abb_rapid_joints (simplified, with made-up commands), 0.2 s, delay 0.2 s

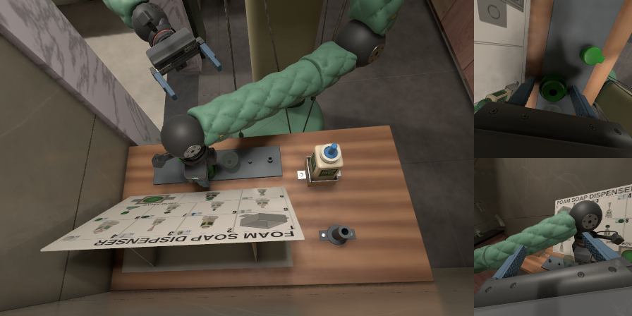R joints -33 57 -27 135 70 15 135, 391 -184 229, 74 66 -7, 67 -75 -1, 110. L joints 12 -2 -49 94 8 -103 148, 535 -182 23, 0 0 -100, -99 -14 0, 69. Torso joints 930. Camera 752 8 690, -36 -15 -92, -12 99 -12
T_ROB_R: MoveAbsJ [-32.7,56.8,-27.2,134.9,70.2,14.5,134.8], v10, fine, tool0;
T_ROB_R: g_MoveTo 110.0;
T_ROB_L: MoveAbsJ [12.4,-1.8,-48.7,93.6,8.2,-102.8,148.1], v10, fine, tool0;
T_ROB_L: g_MoveTo 69.4;
Set_torso [929.7];

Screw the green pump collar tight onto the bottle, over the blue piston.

T_ROB_L: MoveAbsJ [12.3,-1.7,-48.6,93.9,8.4,-102.6,148.0], v10, fine, tool0;
T_ROB_L: g_MoveTo 45.4;
